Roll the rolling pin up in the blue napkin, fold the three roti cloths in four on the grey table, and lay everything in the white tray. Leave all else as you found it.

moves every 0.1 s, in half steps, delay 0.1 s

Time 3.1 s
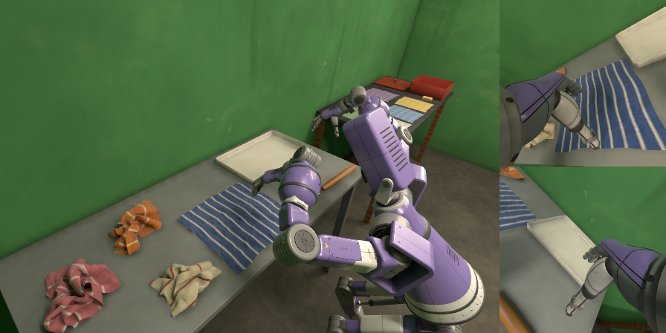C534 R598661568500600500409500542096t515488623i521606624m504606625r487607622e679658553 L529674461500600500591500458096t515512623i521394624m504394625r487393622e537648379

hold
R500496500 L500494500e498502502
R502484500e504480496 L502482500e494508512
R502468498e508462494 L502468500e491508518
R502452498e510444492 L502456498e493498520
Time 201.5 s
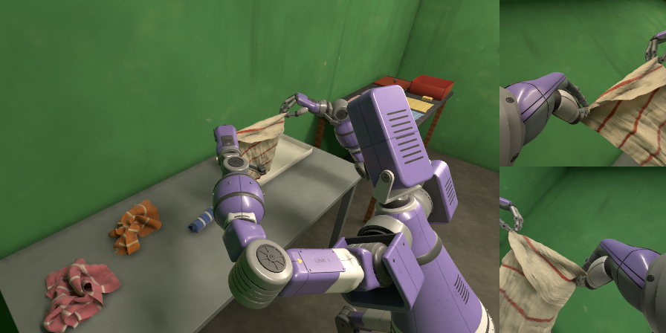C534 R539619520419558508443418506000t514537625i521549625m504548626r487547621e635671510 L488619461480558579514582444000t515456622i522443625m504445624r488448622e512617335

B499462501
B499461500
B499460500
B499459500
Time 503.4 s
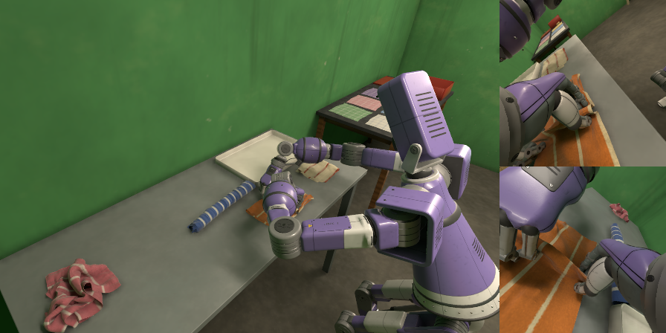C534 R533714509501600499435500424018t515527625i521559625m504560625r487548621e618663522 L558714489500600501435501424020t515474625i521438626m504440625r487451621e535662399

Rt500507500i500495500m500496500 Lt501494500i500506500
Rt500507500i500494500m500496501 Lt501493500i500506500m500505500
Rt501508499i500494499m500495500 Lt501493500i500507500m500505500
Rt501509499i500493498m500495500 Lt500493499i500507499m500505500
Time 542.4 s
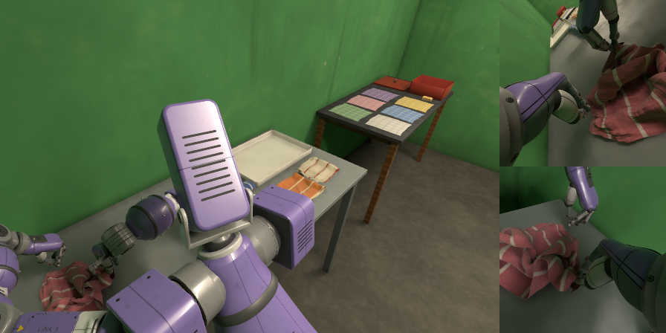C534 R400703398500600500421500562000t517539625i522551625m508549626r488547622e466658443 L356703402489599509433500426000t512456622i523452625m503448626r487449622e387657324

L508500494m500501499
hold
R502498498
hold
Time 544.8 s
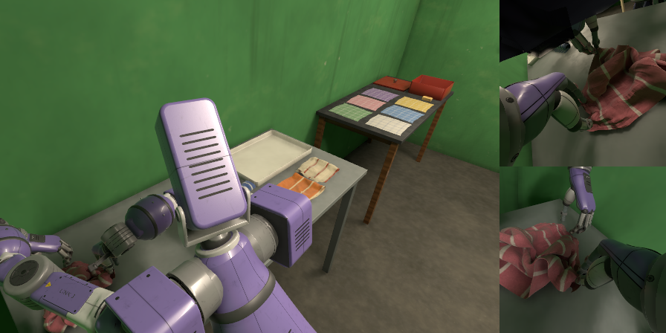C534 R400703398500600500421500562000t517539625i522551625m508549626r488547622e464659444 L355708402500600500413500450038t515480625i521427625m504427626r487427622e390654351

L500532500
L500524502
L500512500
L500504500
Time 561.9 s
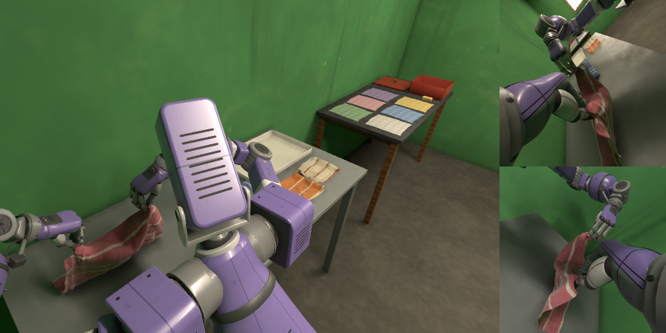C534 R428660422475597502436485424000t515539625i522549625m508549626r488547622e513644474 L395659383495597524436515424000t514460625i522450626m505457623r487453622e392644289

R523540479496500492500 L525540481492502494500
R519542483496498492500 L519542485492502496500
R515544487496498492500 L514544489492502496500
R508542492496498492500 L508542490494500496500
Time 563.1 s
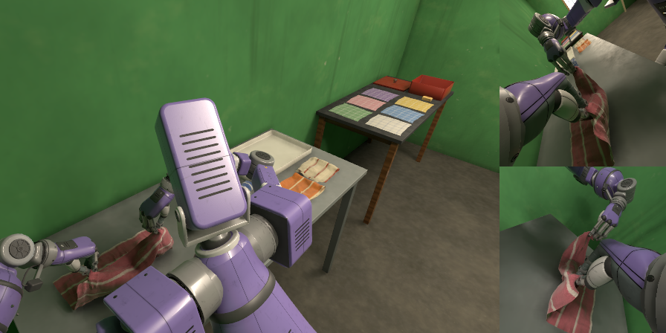C534 R435677416485599496436488424000t515539625i522549625m508549626r488547622e516652474 L402677377502599515436513425000t514460625i522450626m505457623r487453622e395648283

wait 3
R498500502 L496500504
R494500506500502500500 L490500508498500500500
R488502512500502498500 L481504515498502500500
R483506515498502496500 L475506521498502500500
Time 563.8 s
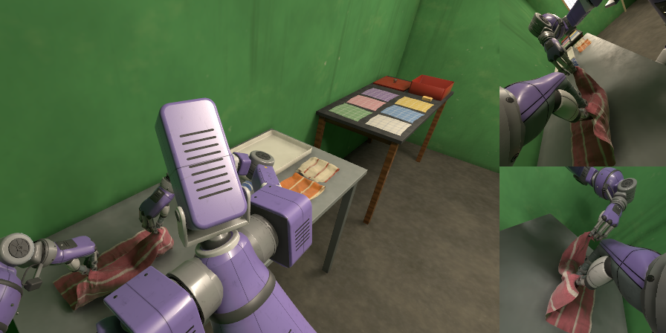C534 R434677417485599496436488424000t515539625i522549625m508549626r488547622e516652474 L402677378502599515436512425000t514460625i522450626m505457623r487453622e394648284

R479508519498502496500 L471510527498504500500
R477510521498504498500 L467510529496502500500
R473512523500504498500 L467514529496502500500
R473514523500502498500e484500497 L469514527498502500500
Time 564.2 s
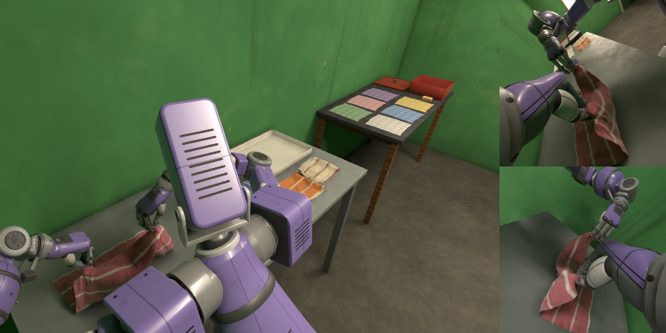C534 R430679421488599496434489426000t515539625i522549625m508549626r488547622e514653474 L395678383502599513434511426000t514460625i522450626m505457623r487453622e391650291

R473516523500500498500e484500497 L469518525498502500500
R473518523500500498500 L471520525496500500500
R473524525500500496500 L473524525
R471526527 L471526525498500500500e491504532
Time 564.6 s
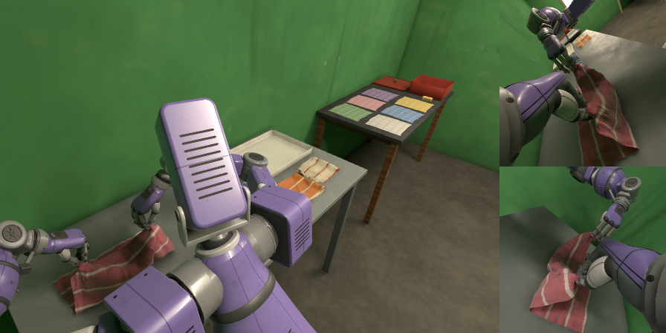C534 R425682425489599496433490426000t515539625i522549625m508549626r488547622e510654473 L389682388503599510433510426000t514460625i522450626m505457623r487453622e388652299

R471528523500500498500 L471526525498500500500
R473528523500500498500 L473526523
R475530521500500498500 L475528523496500502500
R475532521500500496500 L475532521
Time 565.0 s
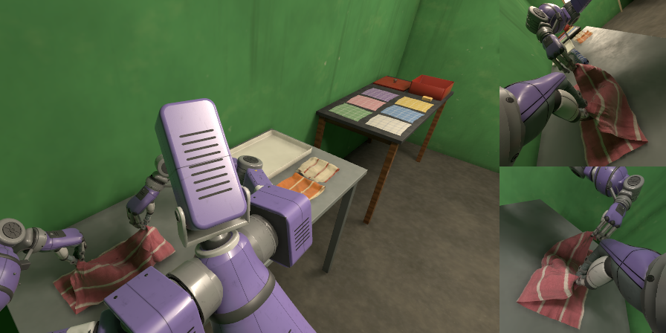C534 R419688430492600496433491426000t515539625i522549625m508550626r488547622e506656472 L383687393504600509433509426000t514460625i522450626m505457623r487453622e387654305

R475532521 L477532521496500500500
R475532521500500496500 L477534519
R477534519 L479534519496500500500
R479536517502500496500 L479536519
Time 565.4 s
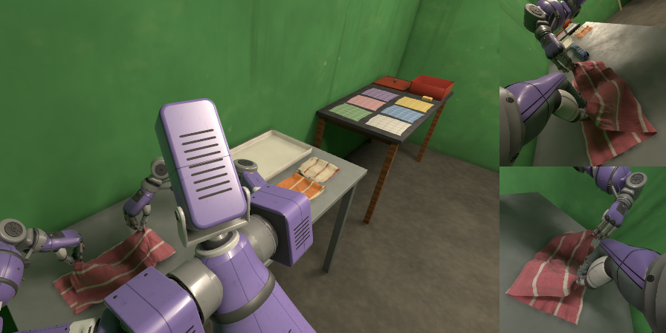C534 R414694434494600496433493426000t515539625i522549625m508550626r488547622e502659470 L378694397504600506433507426000t514460625i522450626m505457623r487453622e386656312

R481536517 L479536519496500502500
R481536515502500498500e482506491 L479536517
R481538515502500498500 L481536515498500502500
R481536515502500498500 L483538515498500502500
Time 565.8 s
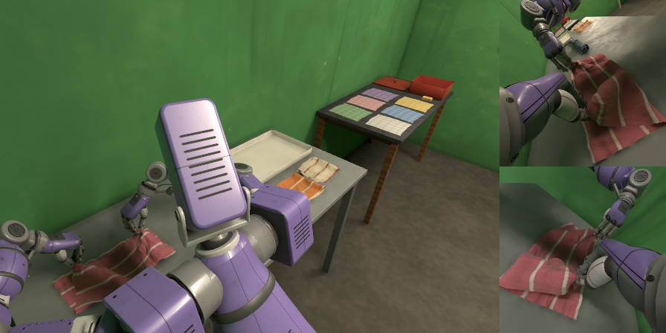C534 R410702438497600497433495426000t515539625i522549625m508550626r488547622e498662468 L374701401503600503433505426000t514460625i522450626m505457623r487453622e385659318

R481536515502500498500 L483536515498500504500
R483530513502500498500 L485528515498500504500
R490522510 L490522510
R494514506502500498500 L494516506498500502500
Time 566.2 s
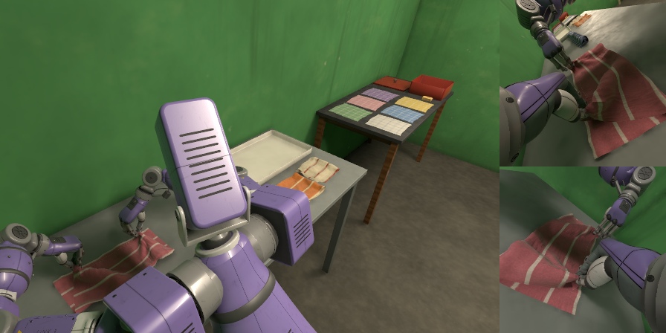C534 R406709441498600498433497426000t515539625i522549625m508550626r488547622e494664466 L370708404502600502433503426000t514460625i522450626m505457623r487453622e386661323

R496506502
R498502500 L498502502
hold
L500500500
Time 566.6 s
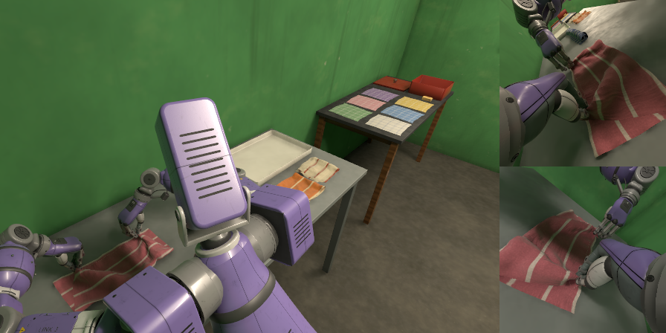C534 R405711442499600499433498426000t515539625i522549625m508550626r488547622e493664465 L369710404501600501433501426000t514460625i522450626m505457623r487453622e386662325

hold
R500502500 L500500500500498500500
R498504502500502500500 L500504500500494500500
R498508502 L498508502500488500500
R496510502500502500500 L498512502500482500500
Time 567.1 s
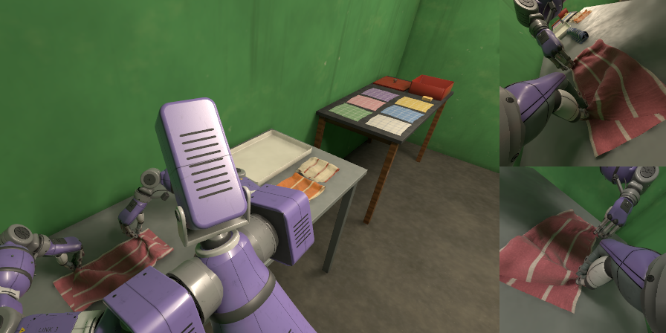C534 R405711442499600499433498426000t515539625i522549625m508550626r488547622e493664465 L369711405501600501434501425000t514460625i522450626m505457623r487453622e386662324

R496512504500502502500 L498512502502480500500
R496512504 L498510502502482500500e499498484
R498508502500502500500 L498508502500488498500
R498504500 L500504502500494498500
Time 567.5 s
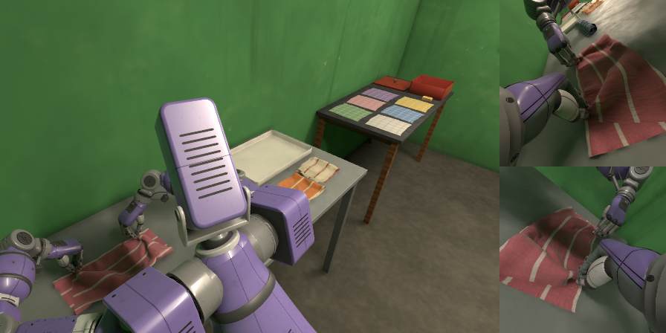C534 R404713443498600499432498427000t515539625i522549625m508550626r488547622e493666465 L369713405501600502445502417000t514460625i523450626m505457623r487453622e386663321

L500502500500498500500
hold
hold
hold
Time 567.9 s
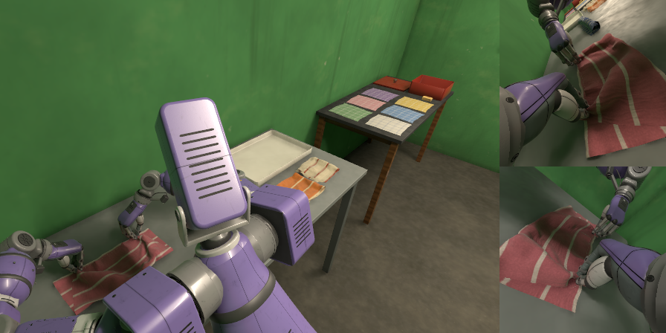C534 R404714442499600499431498427000t515539625i522549625m508550626r488547622e492666465 L369714405501600502447502415000t514460625i523450626m505457623r487453622e386662321

hold
R500502500 L500502500
hold
L500504500
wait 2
Ri498484492 Lt505467484
R504504504498500502500t503526488i498489494m497491495r500502500 L496502498t504475488i497516492m500501498r500497500
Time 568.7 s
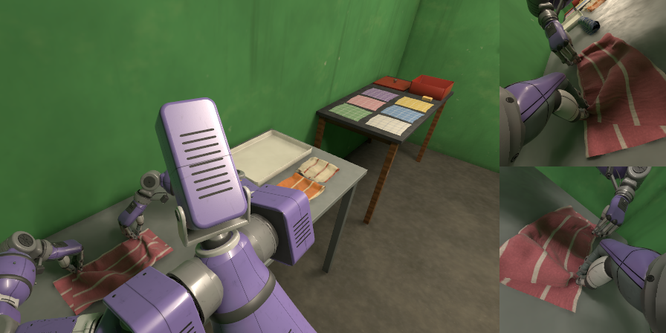C534 R404714442499600499431498427000t515539625i522549625m508550626r488547622e492666464 L369714405501600502447502415000t514460625i523450626m505457623r487453622e386663321

R506504508t501514495i499496498m497497497r500504500 L494504494502500498500t502485495i498508497m500497500
R510502510498500502500t501497499i501508500m497508499r501506499 L492504490t501501500i499493501m499487502r500493500
R510502510t501500500i501504500m499504499r500505500 L491502486t502499500i500499499m499493502r500496500
R508502508t501494500i500507500m499509500r500508500 L492502488t501506500i499491500m499489502r500492500
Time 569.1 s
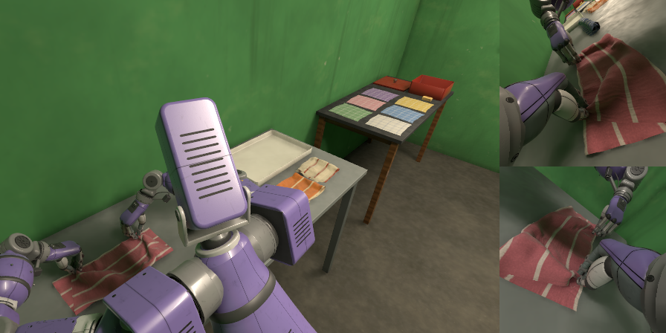C534 R405714444497600498431497427000t514540624i521554625m505553625r488552621e494666465 L368714404502600503447503415000t514459624i522446627m504449624r487448622e386663320

R504500506t501495501i500504501m499504501 L494504492t501503500i499498498m500498500r500498500
R504500504t501488500i500508500m500508500r500509500 L496502494t501509500i499493498m500492500r500493500
R504500504t500493501i500502500m500502500r500503500 L496502494t501506500i500497498m500495500r500498500
R504500504t500488500i500506500m500506500r500507500 L496502494t501513500i500493500m500489500r500493500
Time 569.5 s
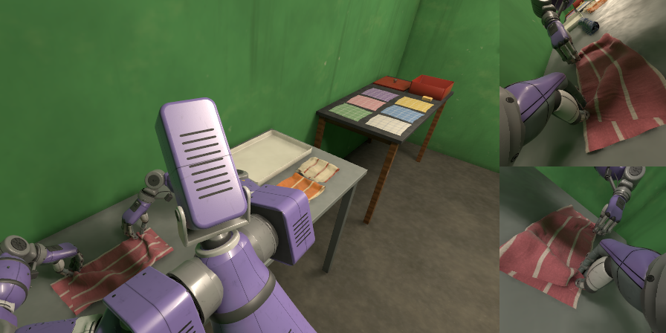C534 R406714445497600498431497427013t516533624i521561625m504561625r488561621e495666466 L367714402502600503447503415007t515463624i520440624m504442625r487442622e386663319

Rt500492500i500502500m500502500r500503500 L496502494i501498501m500496500r500496500
R502502504t500487500i500507500m500508500r500508500 L496502494t500516500i500493502m500491501r500491500
R502502504t500493500i500502500m500503500r500503500 L496502496i500496501m500496500r500494500
R504502504t500490500i500507500m500507500r500507500 L496502496t500516499i500491500m500492500r500490500
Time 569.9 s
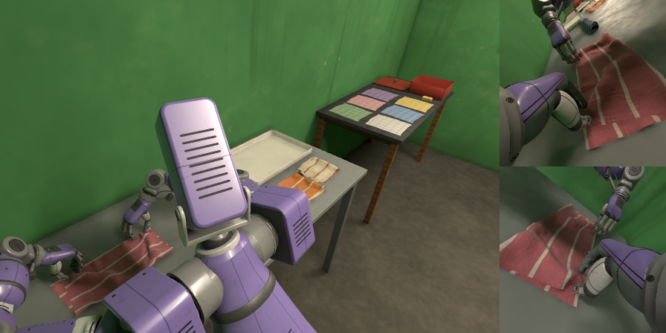C534 R407714446497600498431496427029t516523624i521566625m504567625r488567621e496666466 L366714401502600503447503415027t516475623i521434625m504433625r487434622e386663318

R504502504t499493500i500504500m500503500r500503500 L496502494t500510500i500495500m500497500r500496500
R504502504t500492500i500506500m500506500r500506500 L496502494t500513500i500489500m500493500r500492500
Ri500504500 L496502494t499511500i500490500m500494500r500494500
R504502504t500494500i500504500m500504500r500505500 L496502496t499512500i500491500m500492500r500492500
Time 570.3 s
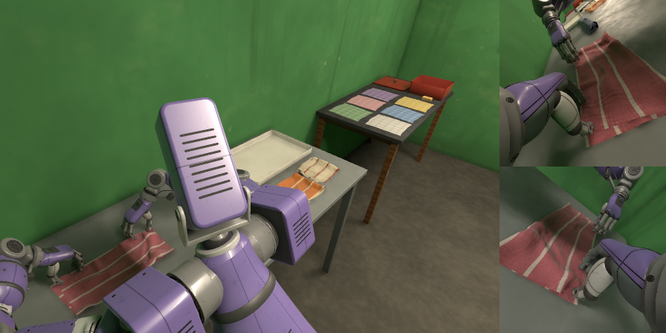C534 R408714446497600498431497427041t515516624i521572625m504572625r488573621e496666466 L366714400502600503447503415047t516488623i521425625m504426625r487426622e386663317

Ri500503500 L494502496i500497500
Rt500497500 Li500501500m500501500r500498500
Rt500499501m500501500 L498502498t501489501i500507499m500505499r500505500
Lt501475499i500513498m500509498r500507500
